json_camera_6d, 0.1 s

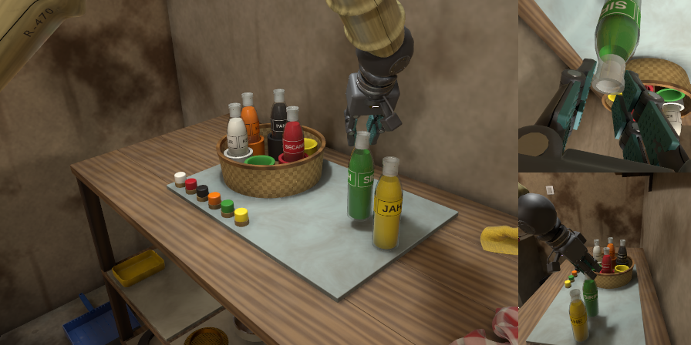R 203 -84 920, 4 47 88, -100 6 1, 30. Camera 581, -6 -89 -45
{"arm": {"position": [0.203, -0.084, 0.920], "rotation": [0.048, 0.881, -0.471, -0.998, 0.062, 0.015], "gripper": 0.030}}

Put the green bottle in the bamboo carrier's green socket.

{"arm": {"position": [0.174, -0.119, 0.925], "rotation": [0.050, 0.881, -0.471, -0.998, 0.065, 0.016], "gripper": 0.020}}
